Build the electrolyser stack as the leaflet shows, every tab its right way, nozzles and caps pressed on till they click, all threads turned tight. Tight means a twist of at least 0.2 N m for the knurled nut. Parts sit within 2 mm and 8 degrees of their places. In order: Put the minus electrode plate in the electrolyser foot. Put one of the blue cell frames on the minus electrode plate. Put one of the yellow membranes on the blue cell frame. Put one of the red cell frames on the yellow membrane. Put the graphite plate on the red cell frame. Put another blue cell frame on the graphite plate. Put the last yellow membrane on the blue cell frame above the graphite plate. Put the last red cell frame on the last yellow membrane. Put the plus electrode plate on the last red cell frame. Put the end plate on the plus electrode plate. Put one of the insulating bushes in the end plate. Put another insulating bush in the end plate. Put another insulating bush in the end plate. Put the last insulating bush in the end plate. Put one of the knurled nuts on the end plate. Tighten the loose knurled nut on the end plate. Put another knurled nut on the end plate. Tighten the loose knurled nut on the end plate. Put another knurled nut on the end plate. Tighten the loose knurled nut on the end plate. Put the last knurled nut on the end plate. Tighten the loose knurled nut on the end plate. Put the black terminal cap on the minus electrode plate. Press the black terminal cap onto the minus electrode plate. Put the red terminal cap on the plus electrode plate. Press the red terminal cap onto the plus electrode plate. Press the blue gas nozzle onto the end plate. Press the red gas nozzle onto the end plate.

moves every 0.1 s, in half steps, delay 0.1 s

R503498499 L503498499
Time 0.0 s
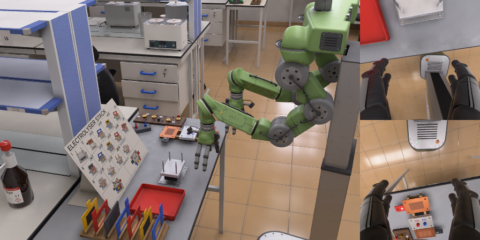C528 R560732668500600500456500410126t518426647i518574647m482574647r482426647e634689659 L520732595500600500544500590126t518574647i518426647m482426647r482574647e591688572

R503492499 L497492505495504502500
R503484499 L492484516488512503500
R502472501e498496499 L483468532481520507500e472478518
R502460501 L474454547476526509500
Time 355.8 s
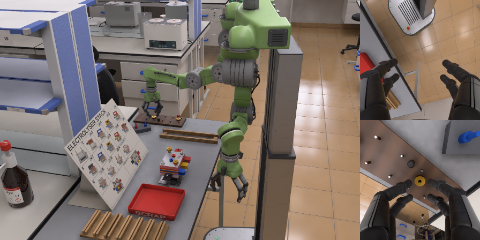C528 R450756751497600506407499462031t518476647i518524647m482523646r482476647e515684704 L537734540500600500578500438093t518554647i518446647m482445646r482555647e559688612

R503508499
hold
hold
hold
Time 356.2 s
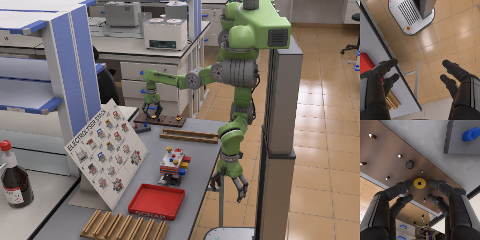C528 R450759751497600506407499463031t518476647i518524647m482523646r482476647e514684704 L537734540500600500578500438093t518554647i518446647m482445646r482555647e559687612

R502498496
hold
R502498496
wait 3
Rt500506500i500495500m500495500r500505500
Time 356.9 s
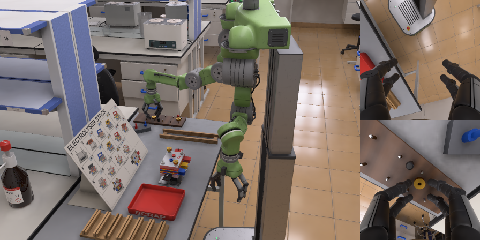C528 R450759751497600506407499462031t518476647i518524647m482523646r482476647e515684704 L537734540500600500578500438093t518554647i518446647m482445646r482555647e559687612

Ri500490500m500490500r500511500
Rt500506500i500495500r500510500
Rt500506500i500495500m500495500r500505500
Rt500506498i500493497m500496498r500505498
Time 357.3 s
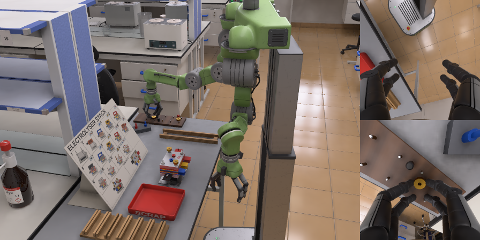C528 R450759751497600506407499462021t518482647i518519647m482515646r482485647e515684704 L537734540500600500578500438093t518554647i518446647m482445646r482555647e559687612

Rt500514494i500480492m500485493r500516493
Rt500520490i500470485m500475487r500525487
Rt500518491i500473487m500481490r500519490
Rt501518492i500473488m500487494r500513493
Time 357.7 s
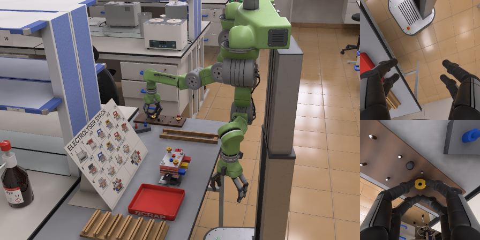C528 R450759751497600506407499462018t518484646i518518646m482506642r482495642e515684704 L537734540500600500578500438093t518554647i518446647m482445646r482555647e559688612

Rt501516493i500474489m500488495r500512494
hold
hold
Ri500475489
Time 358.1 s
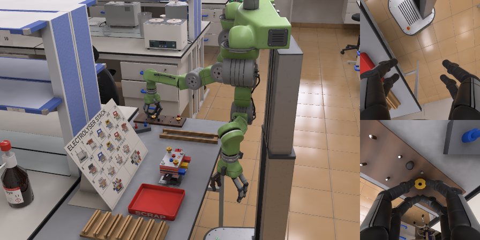C528 R450759751497600506407499462018t519484646i518518646m482506643r482495643e515684704 L537734540500600500578500438093t518554647i518446647m482445646r482555647e559687612

R503496499t499516494i500475490m500489495r500511495
hold
Rt500515494i500476490
Rm500490495r500510495
Rt500515494i500478491m500492496r500509496
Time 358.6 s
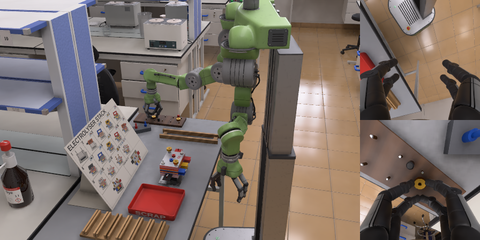C528 R450758751497600506407499462018t518483647i518517647m482505643r482494643e515684704 L537734540500600500578500438093t518554647i518446647m482445646r482555647e559687612

R501494498t500514495i500479492
R501482498i501480492m500493497r500508497
R502470496502498501500
R502458490503488499500t500513495i501481493r500507497
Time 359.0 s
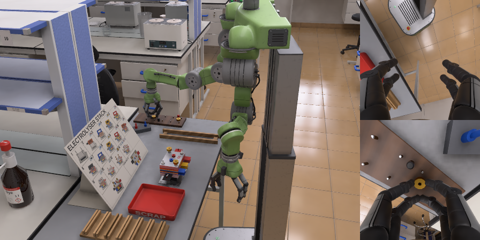C528 R450756751497600506407499462019t518483647i518517647m482506643r482494643e515684703 L537734541500600500578500438093t518554647i518446647m482445646r482555647e559687612

R501452478505476498500i501482493m500494498
R500454462509458495500t500512495i501482493m500495498r500506497
R501462445511442494500i501483494r500505498
R502466433511434496500i501483494m500496498e524524458 Le500498500
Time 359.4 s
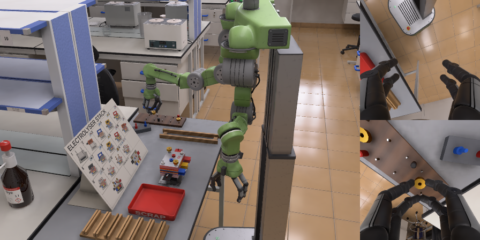C528 R450748747497599509416502447019t518483647i518518647m482506643r482494643e517684700 L537734541500600500578500438093t518554647i518446647m482445646r482555647e559687612

R503470427507432494500t500511496i501484494
R504474420504432495500i501483494r500504498
R504478416503432495500i501483494
R504480409500432496500
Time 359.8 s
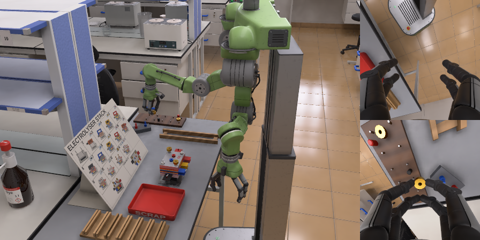C528 R450742732494599514451509413019t518483647i518518647m482506643r482494644e523688691 L537734540500600500578500438093t518554647i518446647m482445646r482555647e559687612

R505482408498432495500
R509484405496432494500
R510484401495430496500
R513484400495430497500
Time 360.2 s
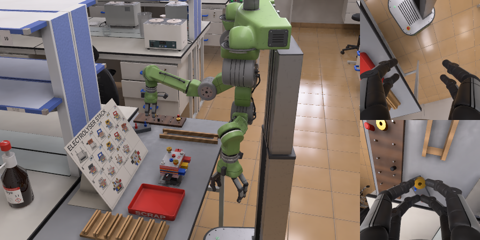C528 R451738713491599510499510401019t518483647i518518647m482506643r482494644e529690684 L537734540500600500578500438093t518554647i518446647m482445646r482555647e559687612

R514484398495432497500
R516486399495432497500i501483494
R517486397495430497500i501483494
R520486399492430498500i501483494
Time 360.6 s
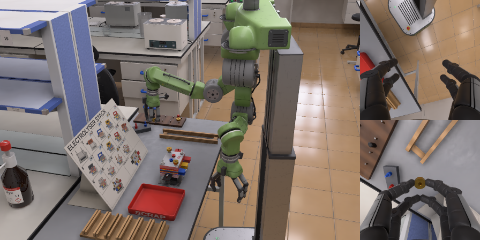C528 R454735692489599503548508413019t518483647i518518647m482506643r482494644e534691679 L537734540500600500578500438093t518554647i518446647m482445646r482555647e559687612

R520486399492430498500i501483494
R523488398492432498500i501483494
R525488399494432499500i501483494
R527488403493430501500i501483494
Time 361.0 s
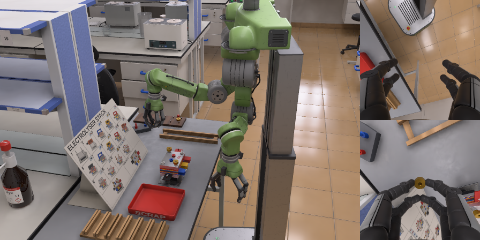C528 R458732667491599493588504452019t518483647i518518647m482506643r482494644e538690674 L537734540500600500578500438093t518554647i518446647m482445646r482555647e559687612

R527486403493430501500i502483494
R528486405493432501500i502483494
R529488408493432501500i502483494
R530490410493432501500i502483494
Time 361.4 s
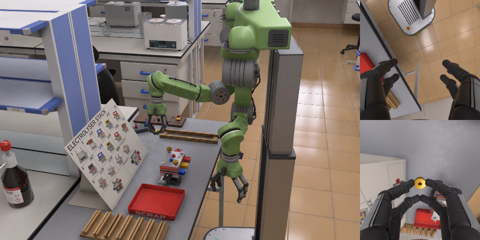C528 R464729647495599486600505501019t518483647i518518647m482506643r482494644e539690671 L537734540500600500578500438093t518554647i518446647m482445646r482555647e559687612

R530490410495432502500i502483494
R529490414495430502500i502483494
R530492417497430503500i502483494
R528494420497432503500i502483494
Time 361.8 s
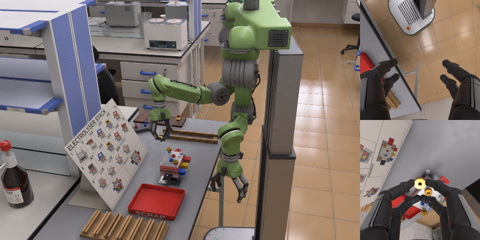C528 R470727631501598483590506544019t518483647i518518647m482506643r482494644e537689668 L537734540500600500578500438093t518554647i518446647m482445646r482555647e559687612

R525496426498432504500i502483494
R524498429502432505500i502483494
R521502435506432507500i502483494
R516508441510434507500i502483494
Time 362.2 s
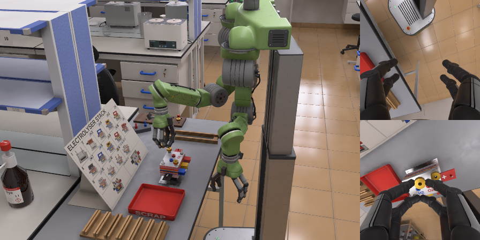C528 R475726614507599485556508582019t518483647i518518647m482506643r482494644e533689662 L537734540500600500578500438093t518554647i518446647m482445646r482555647e559687612

R513512449513438506500i502483494
R509512462511452505500i502483494
R505508476509466504500i502483494
R503504488505482503500i502483494
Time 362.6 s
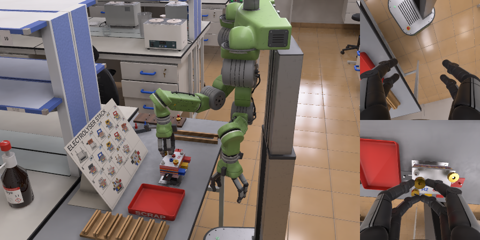C528 R478729604507600497515502599019t518483647i518518647m482506643r482494644e530688653 L537734540500600500578500438093t518554647i518446647m482445646r482555647e559687612

Ri502483494
Ri502483494
Ri502483494
Ri502483494
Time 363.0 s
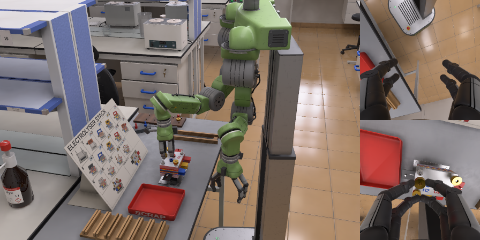C528 R478730602506600500507499600019t518483647i518518647m482506643r482494644e529688651 L537734540500600500578500438093t518554647i518446647m482445646r482555647e559687612

Ri502483494
Ri502483494
R501500503i502483494
Ri503483493
Ri503483493
Ri503483494
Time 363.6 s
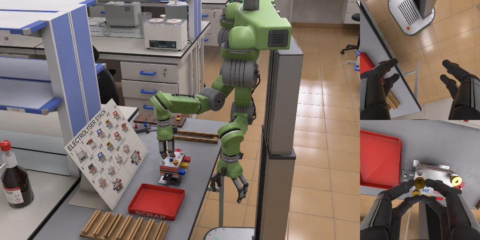C528 R478730602506600500507500600019t518483647i518518647m482506643r482494644e529688651 L537734540500600500578500438093t518554647i518446647m482445646r482555647e559687612

Ri503483494
R497502501i503483494
R490508502i503483494
R488512503i503483494
R491512505499500502500i503483494
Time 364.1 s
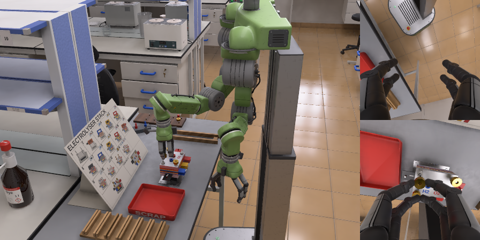C528 R477731602506600500508500600019t518483647i518518647m482506643r482494644e529689651 L537734540500600500578500438093t518554647i518446647m482445646r482555647e559687612

R497512503i503483494
R499512502i503484494
R502512501i503484493
R502512501i503484493
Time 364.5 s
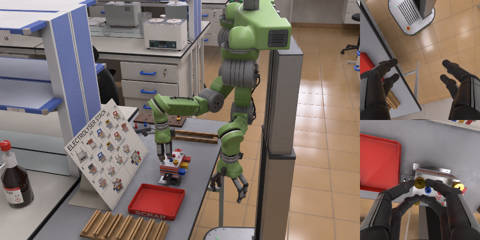C528 R475734603506600500508500600019t518483647i518518647m482506643r482494644e528691651 L537734540500600500578500438093t518554647i518446647m482445646r482555647e559687612

R502508501i503484494
R502502501i503483494
Ri503483494r500505498
Ri503483494
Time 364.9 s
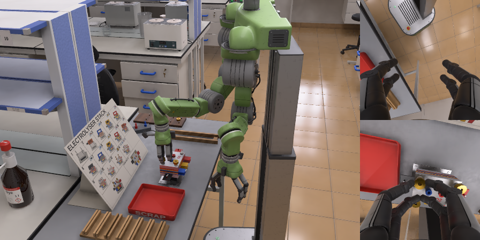C528 R475736603506600500508500600019t518483647i518518647m482506643r482494644e528691651 L537734540500600500578500438093t518554647i518446647m482445646r482555647e559687612

Ri503483494
R500498500500508500500i503483494
R501498498500524500500i503483494
R500498496500552500500i503483494
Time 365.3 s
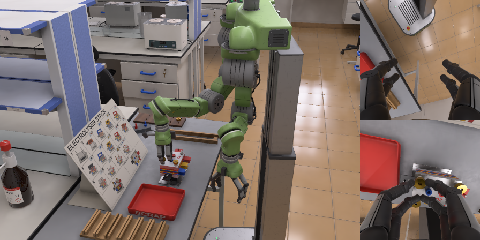C528 R475736603506600500510500600019t518483647i518518647m482506643r482494644e528691651 L537734540500600500578500438093t518554647i518446647m482445646r482555647e559687612

R498498490500586500500i503483494
R494498489499606502500i503483494
R492498490497612501500i503483494
R488498492498614499500i503483494r500504498
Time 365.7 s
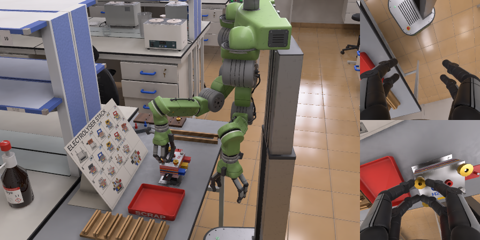C528 R474736600504600496569500573019t518483647i518518647m482506643r482494644e529689652 L537734540500600500578500438093t518554647i518446647m482445646r482555647e559687612

R486498496498614499500t500510496i503483494
R486498498500612500500i503484493m500497498
R487498500500612500500i503484493
R487500505499614502500i503483493
